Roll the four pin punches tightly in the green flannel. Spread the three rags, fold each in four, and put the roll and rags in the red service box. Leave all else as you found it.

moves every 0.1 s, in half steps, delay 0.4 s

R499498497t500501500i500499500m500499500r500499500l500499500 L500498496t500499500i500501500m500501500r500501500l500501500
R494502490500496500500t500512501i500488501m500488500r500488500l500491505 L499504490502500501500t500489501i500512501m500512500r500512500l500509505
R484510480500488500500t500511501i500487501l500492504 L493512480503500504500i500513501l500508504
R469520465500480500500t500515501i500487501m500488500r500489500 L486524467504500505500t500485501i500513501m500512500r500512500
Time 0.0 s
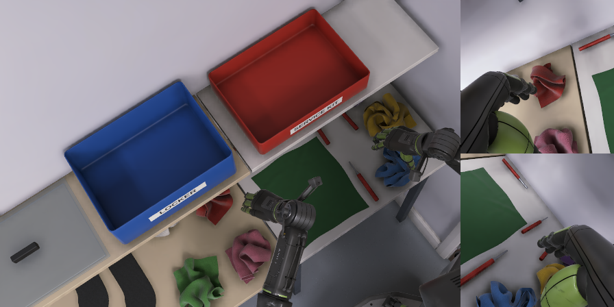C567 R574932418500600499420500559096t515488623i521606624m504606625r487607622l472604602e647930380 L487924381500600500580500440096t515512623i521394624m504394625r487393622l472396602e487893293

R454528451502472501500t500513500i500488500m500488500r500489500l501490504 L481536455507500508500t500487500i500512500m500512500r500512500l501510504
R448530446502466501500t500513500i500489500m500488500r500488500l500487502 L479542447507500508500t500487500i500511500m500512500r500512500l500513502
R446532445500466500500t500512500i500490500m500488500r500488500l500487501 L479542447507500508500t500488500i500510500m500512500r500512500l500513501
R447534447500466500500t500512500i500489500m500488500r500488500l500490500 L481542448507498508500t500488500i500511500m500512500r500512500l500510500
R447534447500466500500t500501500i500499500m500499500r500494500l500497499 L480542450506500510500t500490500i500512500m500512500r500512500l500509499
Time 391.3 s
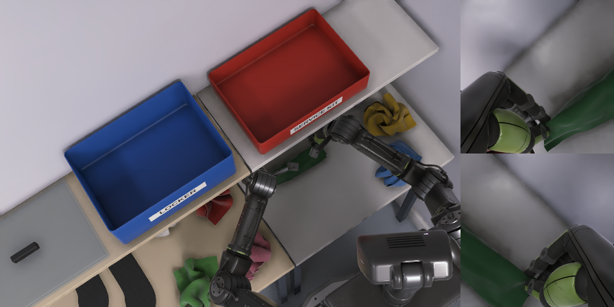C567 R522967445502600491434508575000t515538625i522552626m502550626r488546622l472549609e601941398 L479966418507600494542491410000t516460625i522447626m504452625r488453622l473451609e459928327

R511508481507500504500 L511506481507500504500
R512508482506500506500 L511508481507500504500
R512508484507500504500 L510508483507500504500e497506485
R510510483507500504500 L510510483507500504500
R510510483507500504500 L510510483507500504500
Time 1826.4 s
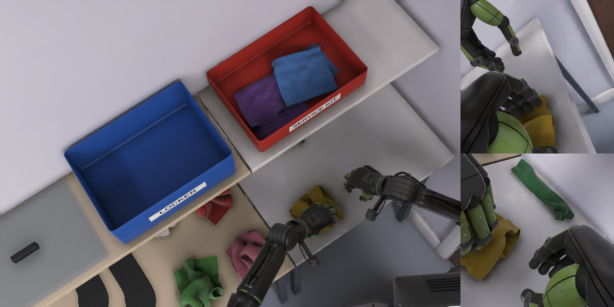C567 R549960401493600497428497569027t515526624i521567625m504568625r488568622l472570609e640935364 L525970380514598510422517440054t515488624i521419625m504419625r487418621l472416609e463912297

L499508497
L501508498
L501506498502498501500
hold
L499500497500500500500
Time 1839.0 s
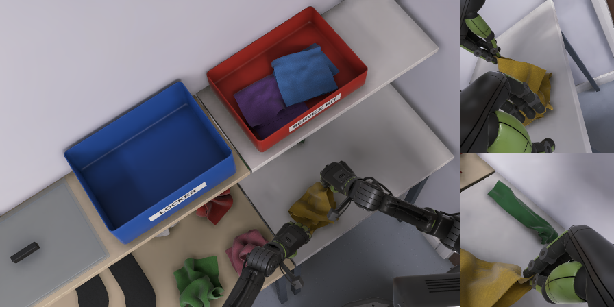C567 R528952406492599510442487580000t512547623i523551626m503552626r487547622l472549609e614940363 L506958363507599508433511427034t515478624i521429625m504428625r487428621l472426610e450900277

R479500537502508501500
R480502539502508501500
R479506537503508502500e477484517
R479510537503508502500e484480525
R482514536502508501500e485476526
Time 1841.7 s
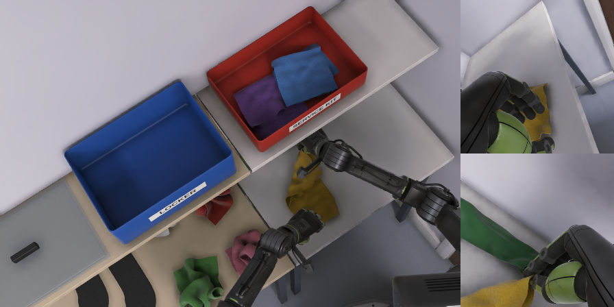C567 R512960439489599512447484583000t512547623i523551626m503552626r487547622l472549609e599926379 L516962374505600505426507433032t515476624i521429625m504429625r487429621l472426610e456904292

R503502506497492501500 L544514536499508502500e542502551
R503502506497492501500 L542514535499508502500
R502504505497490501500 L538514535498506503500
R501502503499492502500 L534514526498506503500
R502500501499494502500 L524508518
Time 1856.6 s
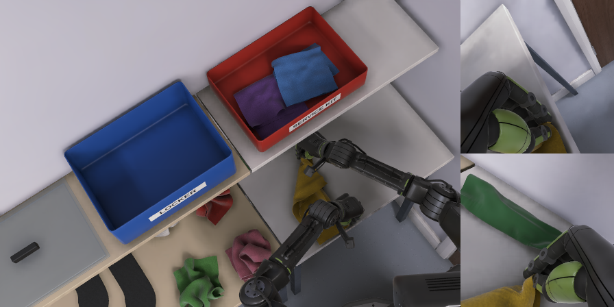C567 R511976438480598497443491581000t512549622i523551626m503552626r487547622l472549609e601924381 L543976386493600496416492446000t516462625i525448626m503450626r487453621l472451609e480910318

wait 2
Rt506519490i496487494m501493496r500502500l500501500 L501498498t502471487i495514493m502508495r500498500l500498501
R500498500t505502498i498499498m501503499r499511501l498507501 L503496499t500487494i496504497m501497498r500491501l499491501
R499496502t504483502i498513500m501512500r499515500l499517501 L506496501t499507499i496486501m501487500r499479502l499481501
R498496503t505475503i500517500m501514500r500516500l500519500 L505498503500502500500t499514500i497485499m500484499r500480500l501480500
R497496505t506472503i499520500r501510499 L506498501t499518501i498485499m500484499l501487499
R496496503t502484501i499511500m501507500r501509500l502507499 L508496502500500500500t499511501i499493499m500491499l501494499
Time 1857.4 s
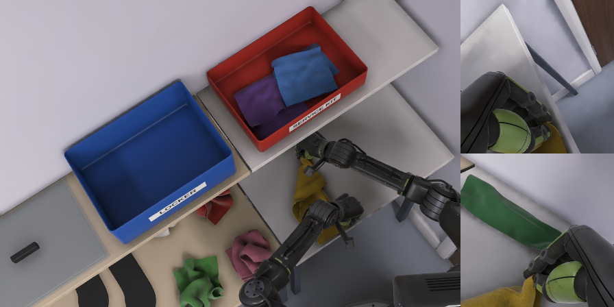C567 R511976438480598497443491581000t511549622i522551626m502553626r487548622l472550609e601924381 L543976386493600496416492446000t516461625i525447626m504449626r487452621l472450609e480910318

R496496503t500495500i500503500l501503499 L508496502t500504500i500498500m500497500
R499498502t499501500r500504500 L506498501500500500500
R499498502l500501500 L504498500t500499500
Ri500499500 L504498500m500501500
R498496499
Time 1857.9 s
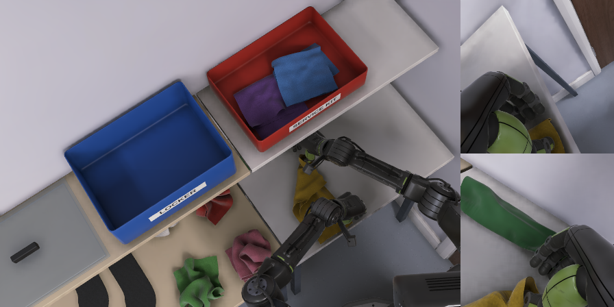C567 R510976439480598497443491581030t516524624i521570625m503568626r487566622l472570609e599924382 L544975387493600496416492447030t515476624i521430625m504430625r487431622l472430609e481910319

hold
hold
hold
R501484498501498498500 L497484496501498498500
R502468501502496497500 L496470495502496497500
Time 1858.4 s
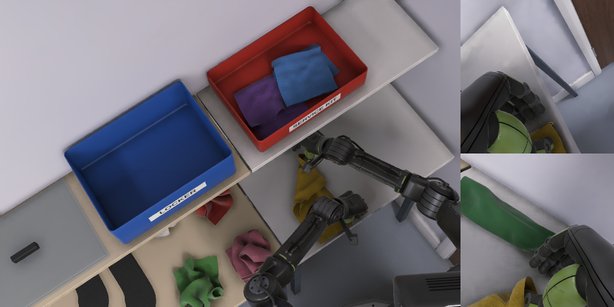C567 R510976440480598497443491581030t515524624i521569625m504569626r487570622l473571609e598923382 L546975387493600495416491447030t515475624i521431625m504431625r487431622l472429609e483910320

R503458502503494495500 L488458493503494495500
R505454498503494495500 L479454488504492493500
R507462495502492497500 L468460484506488494500
R508472493502490497500 L456468480505484496500
R510480490502490497500 L449476476502484497500
R513486489501490498500 L444480473503484495500e454490456
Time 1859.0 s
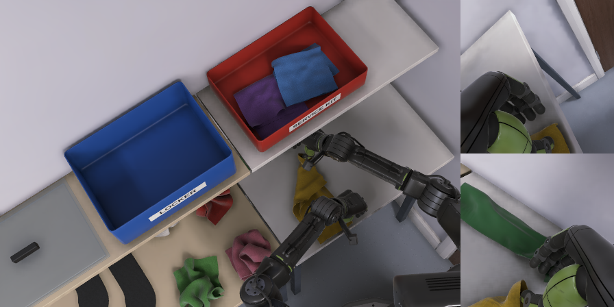C567 R510970441483598498440491580030t515524624i521569625m504569626r487570622l473571609e599921384 L545970387495600497417494444030t515475624i521431625m504431625r487431622l472429609e479909319

R514490487501488498500 L443480475505482496500e454488451
R514488487501488498500 L443480475504482497500
R515488485500488496500 L443484475502482497500
R518492480500484496500e522492510 L442488477502480497500
R520496472502480497500 L440490480504478497500
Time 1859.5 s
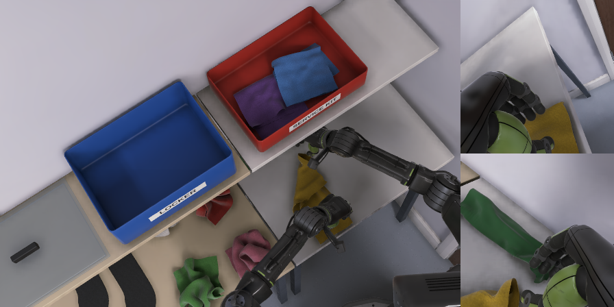C567 R513964440486599498433492574030t515525624i521569625m504569626r487570622l473571609e603920386 L533962382501600500425501433030t515475624i521431625m504431625r487431622l472429609e467906308

R524500465504476497500 L441494483503474499500
R528504458502474497500 L440496485503472499500
R529506457502472497500 L438498488503472499500
R530506455504470497500 L438500488503472499500
R529508457504472497500 L441500490503474499500
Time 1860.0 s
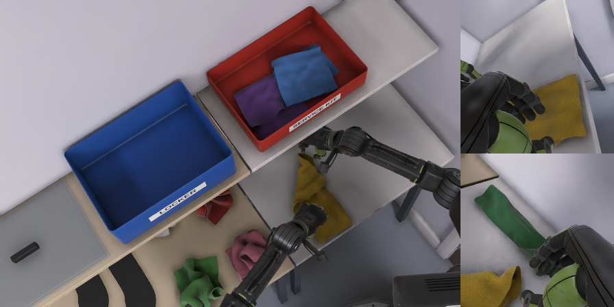C567 R518962435489599498423493563030t515525624i521569625m504569626r487570622l473571609e610919388 L517958376503600504440505420030t515475624i521431625m504431625r487431622l472429609e457905293

R523504463502478497500 L452500491500478500500
R516502472502484497500 L467500493500484500500
R508500486501490498500 L481498496
hold
hold
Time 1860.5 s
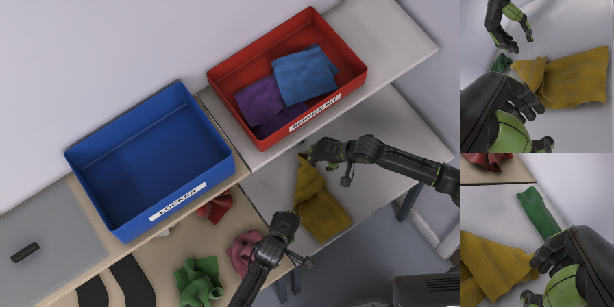C567 R526964424493600499409494541030t515525624i521569625m504569626r487570622l473571609e622919387 L500958373503600507463508408030t515475624i521431625m504431625r487431622l472429609e453904281

hold
hold
hold
L504498497
hold
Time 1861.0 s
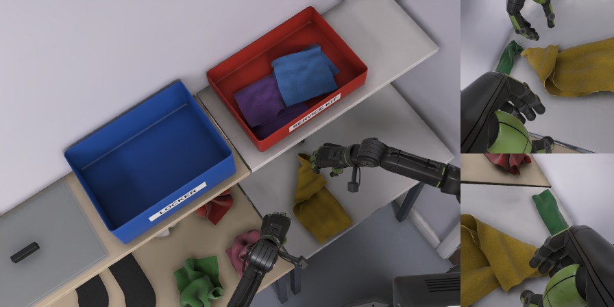C567 R528965420494600499406495533030t515525624i521569625m504569626r487570622l473571609e624919387 L495958372503600507469508405030t515475624i521431625m504431625r487431622l472429609e452904278

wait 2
R499498493502506501500t500499500i500501500m500501500r500501500l500501500
R496500486504514505500
R491500479506522506500
R487500474507526508500
R484502471509528509500
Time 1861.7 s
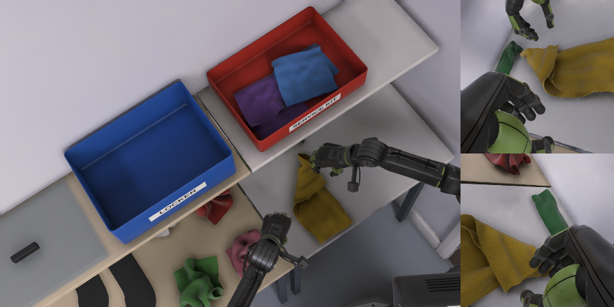C567 R528965420494600499406495534030t515524624i521569625m504569626r487570622l473571609e624919387 L495958372503600507469508405030t515475624i521431625m504431625r487431622l472429609e452904278

R486502472509530509500
R485504473509530509500
R485506473509530508500
R484510475509528508500
R485514478509526508500
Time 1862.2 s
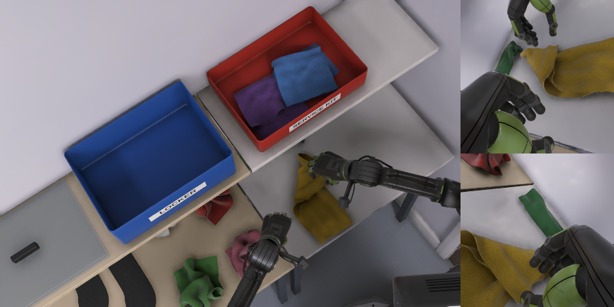C567 R524965414488599507417486554031t515524624i521570625m504570626r487571622l473572609e625926381 L495958372503600507469508405030t515475624i521431625m504431625r487431622l472429609e452904278

R487518482508522507500
R492518486504516505500
R495518493503510502500e488508484
R497518496
R499516497
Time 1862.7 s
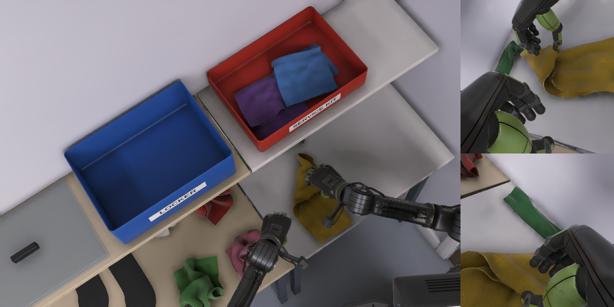C567 R519968408483597518435475572031t515524624i521570625m504570626r487571622l473572609e619936368 L495958372503600507469508405030t515475624i521431625m504431625r487431622l472429609e452904278

R502516497
R501510498 L503498499
R501506498
hold
R503500499
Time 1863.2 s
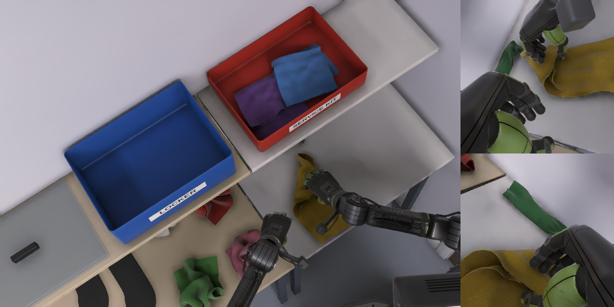C567 R518974407483596521440473575031t515524624i521570625m504570626r487571622l473572609e616939363 L495958372503600507469508405030t515475624i521431625m504431625r487431622l472429609e452904278

hold
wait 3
R503498502
hold
hold
hold
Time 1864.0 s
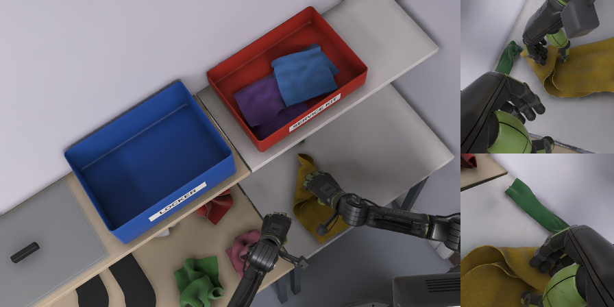C567 R518975407483596521440473575031t515524624i521570625m504570626r487571622l473572609e616940363 L495958372503600507469508405030t515475624i521431625m504431625r487431622l472429609e452904278

hold
Rt500502500i500498500m500497500r500497500l500498500
R500498500t500504500i500495500m500494499r500495500l500495500
R499498502t500504500m500494500r500495500
R496498503498502499500t500504500i500495500m500495500r500495500l500495500
R496498503t500504500i500495500m500495500r500495500l500495500
R499498502i500495500m500495500r500495500l500495500
R499498502t500503500i500495500m500495500r500495500l500495500
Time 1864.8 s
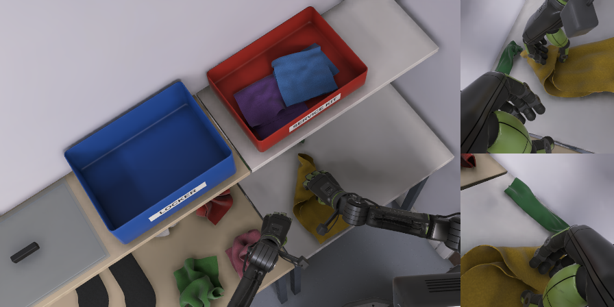C567 R518975407483596521440473575029t515524624i521569625m504569626r487569622l473571609e617940363 L495958372503600508469508405030t515475624i521431625m504431625r487431622l472429609e452904278

R498498503498500499500t500503500i500495500m500495500r500495500l500495500
R498498503t500504500i500495500m500495500r500495500l500495500
R498498503t500504500i500494500m500495500r500494500l500495500
Rt500504500i500494500m500495500r500494500l500495500
R500498500497500501500t500504501i500494500m500494500r500494500l500495500
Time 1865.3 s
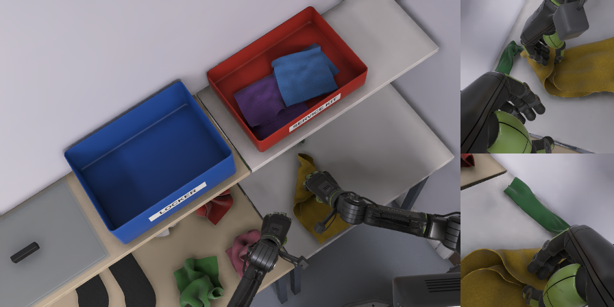C567 R517975408484597521440474576014t515530624i521560626m504559626r487560622l473563609e615939363 L495958372503600508469508405030t515475624i521431625m504431625r487431622l472429609e452904278

R500498500t500504500i500494499m500494500r500494500l500495500
R500498500500500500500t500505500i500494499m500495500r500495500l500495500
Rt500507499l500496500
hold
Rt500509497i499495498m500497498
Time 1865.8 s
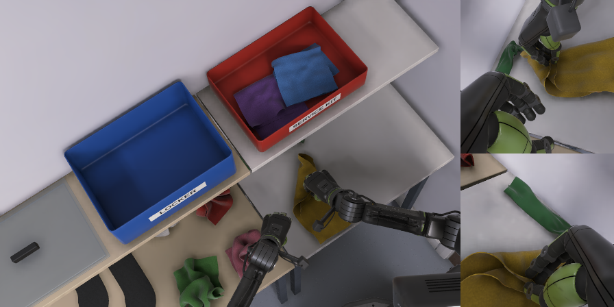C567 R516976409485597519440476576001t515536624i521552626m504552626r487552622l473555609e614939364 L495958372503600508469508405030t515475624i521431625m504431625r487431622l472429609e452904278

Rt502520492i498489495m500493496
Rt503530487i498484493m501491495
Rt504533485i498483492m501491495
hold
hold
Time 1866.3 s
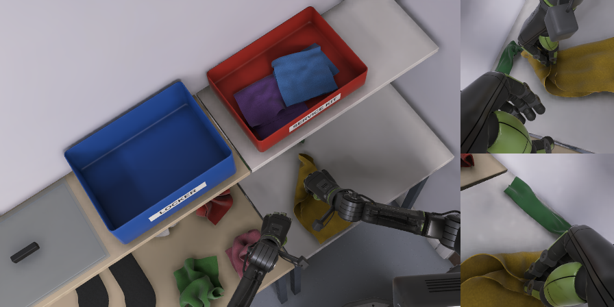C567 R516976409485597519440476576000t515538625i522549625m504548626r487547622l473549609e613939364 L495958372503600508469508405030t515475624i521431625m504431625r487431622l472429609e452904278

hold
R501490498500496500500
R498482499498492499500
R496474500497486496500
R493468501497482496500
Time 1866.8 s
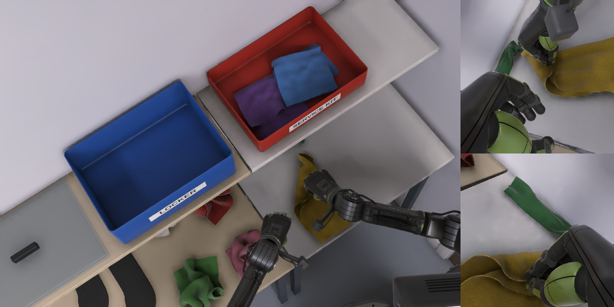C567 R516976409485597519440476576000t515541624i521548625m503546625r487547622l473549609e613939364 L495958372503600508469508405030t515475624i521431625m504431625r487431622l472429609e452904278

R487466502497478496500
R483470502496474495500
R482474504496472495500
R480474503496470495500
R483478502496474495500
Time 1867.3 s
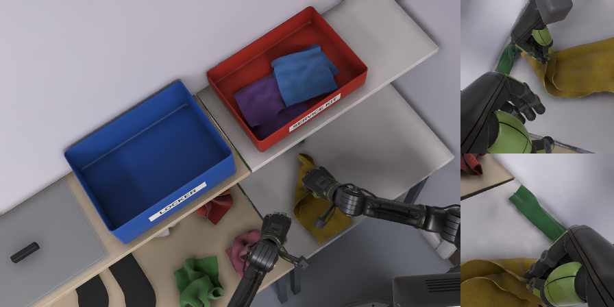C567 R515971409485598516433478571000t514541624i521548625m503546625r487547622l473549609e614936369 L495958372503600508469508405030t515475624i521431625m504431625r487431622l472429609e452904278

R489484503497482498500
R496492500
R501496498500498500500
hold
hold
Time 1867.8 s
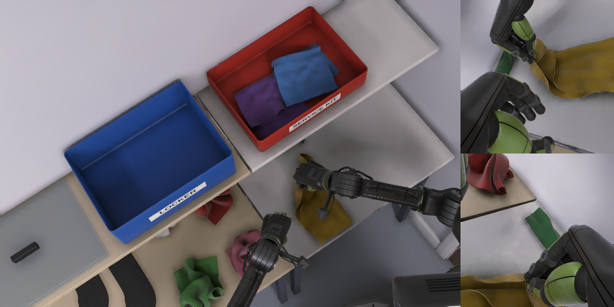C567 R510964410486599510417483553000t514542624i521548625m503546625r487547622l473549609e611928378 L495958372503600507469508405030t515475624i521431625m504431625r487431622l472429609e452904278

hold
R496498500500494500500
R490498501499486497500
R485496503498478495500
R479496504497472494500
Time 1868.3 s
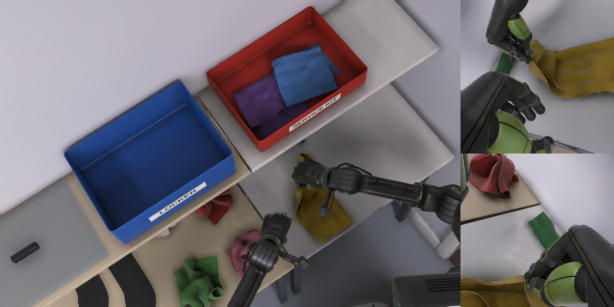C567 R509963410487599508414484549000t514542624i521548625m502546625r487547622l473549609e611927380 L495958372503600508469508405030t515475624i521431625m504431625r487431622l472429609e452904278

R476496505497470494500
R479498504499472493500
R479500504499472493500
R479504504498470492500
R479508504499470490500
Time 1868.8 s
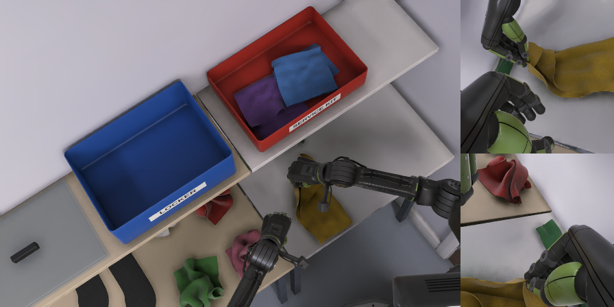C567 R506963411489599505407488535000t514542624i521548625m502546625r487547622l473549609e607923383 L495958372503600507469508405030t515475624i521431625m504431625r487431622l472429609e452904278

R477510503499472490500
R477512503499472490500
R480516503501474489500t505528486
R483518502501476489500
R485520503501478489500
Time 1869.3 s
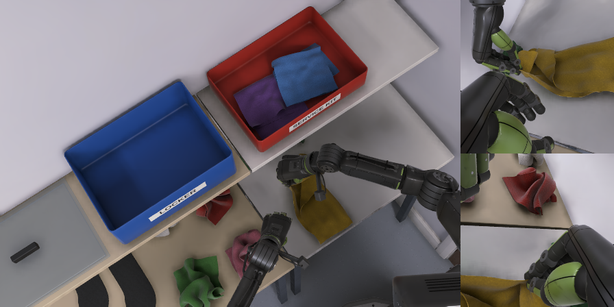C567 R499965413497600501400497508000t514542624i521548625m502546625r487547622l473549609e596916387 L495958372503600508469508405030t515475624i521431625m504431625r487431622l472429609e452904278

R486522501501482489500
R488524500503484490500
R491520500502488492500
R496514500501492494500
Re457468478
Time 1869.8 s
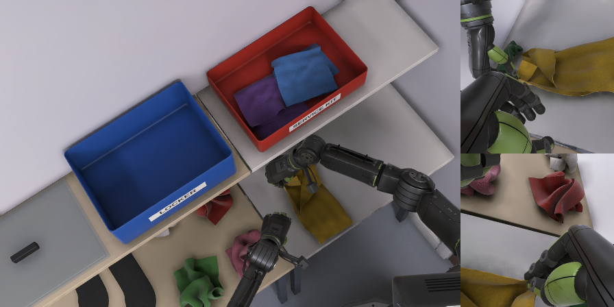C567 R494970414506600501401506487000t513542624i521548625m502547625r487547622l473549609e579909385 L495958372503600508469508405030t515475624i521431625m504431625r487431622l472429609e452904278

hold
hold
R506498497
hold
hold
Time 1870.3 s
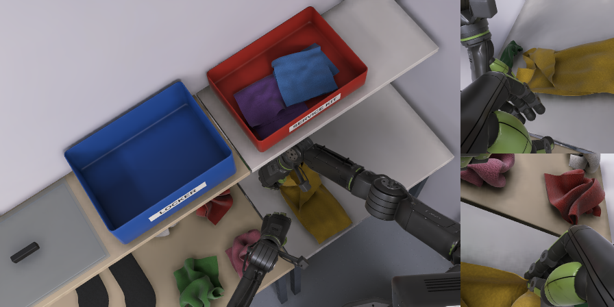C567 R491975414513599503404513475000t513543624i521548625m502547625r487547622l473549609e562899377 L495958372503600508469508405030t515475624i521431625m504431625r487431622l472429609e452904278

hold
R506496497
Rt505524488i498486493m502494496r500502500l499501500
R505496496t503509495i499498498m501503499r500508500l499508501
Rt502492500i500511501m500513500r500515500l499514500
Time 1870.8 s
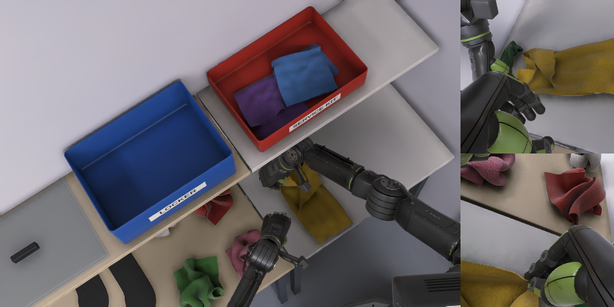C567 R491975415513599503404514475000t513543624i521548625m502547625r487547622l473549609e562899377 L495958372503600508469508405030t515475624i521431625m504431625r487431622l472429609e452904278

R501494494t501485501i499516501m501519502l500516500
R501494494t502482502i499517500m501515500r501508499e488490493
R501494494i499510499m502509499r500507500l501507500e484486488
R501494494t500496500i500503499m501502499r500505500e486488488
R502494492e494496494
R504496493501500498500t500501500e505506503
